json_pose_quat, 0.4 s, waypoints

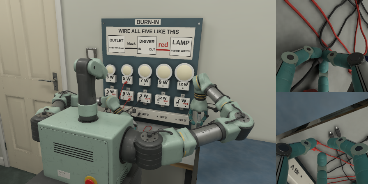R 509 -350 133, 12 -1 -99, -60 80 -8, 24, tips 0 -20 147, 17 10 147, -17 10 147. L 478 -8 17, -7 -68 -73, -7 -72 68, 5, tips 0 8 143, 11 -3 144, -12 -4 145. Base. Camera -505 -367 583, 91 32 -28, 34 -94 2
{"right": {"position": [0.509, -0.350, 0.133], "rotation": [0.053, -0.317, 0.947, -0.024], "gripper": 0.024, "thumb": [0.000, -0.020, 0.147], "index": [0.017, 0.010, 0.147], "middle": [-0.017, 0.010, 0.147]}, "left": {"position": [0.478, -0.008, 0.017], "rotation": [0.368, 0.928, -0.047, -0.020], "gripper": 0.005, "thumb": [0.000, 0.008, 0.143], "index": [0.011, -0.003, 0.144], "middle": [-0.012, -0.004, 0.145]}, "base": [0.000, 0.000, 0.000]}

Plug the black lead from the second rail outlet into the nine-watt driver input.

{"left": {"position": [0.459, 0.008, 0.050], "rotation": [0.364, 0.931, 0.000, -0.010], "gripper": 0.002, "thumb": [0.000, -0.003, 0.137], "index": [-0.012, 0.003, 0.130], "middle": [0.012, 0.005, 0.129]}}
